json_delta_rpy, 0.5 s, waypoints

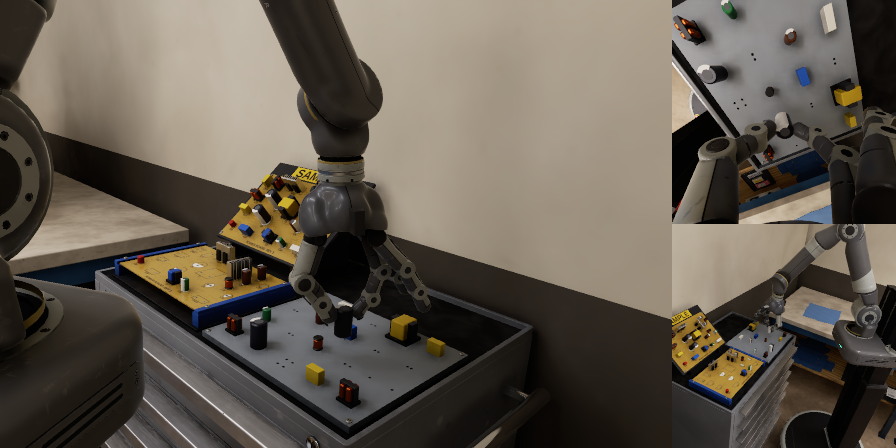R 474 -173 82, 5 -6 -100, 57 -82 8, 19, tips 0 -21 175, 30 108 170, 0 21 178, -30 107 170. Base. Camera -177 -329 378, 93 25 -26, 27 -96 5

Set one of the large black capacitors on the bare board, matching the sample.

{"arm": {"position": {"x": 69.4, "y": 107.3, "z": 34.6}, "rotation": {"roll": 0.3, "pitch": 0.5, "yaw": 26.6}, "grip": 0.03, "thumb": {"thumb_x": 0.0, "thumb_y": 8.7, "thumb_z": -2.8}, "index": {"index_x": 0.0, "index_y": -7.2, "index_z": 3.8}, "middle": {"middle_x": 0.0, "middle_y": -12.6, "middle_z": -4.4}, "ring": {"ring_x": 0.0, "ring_y": -9.2, "ring_z": 5.5}}, "base": {"forward": 0.1, "left": 0.0, "turn_left": 0.0}}
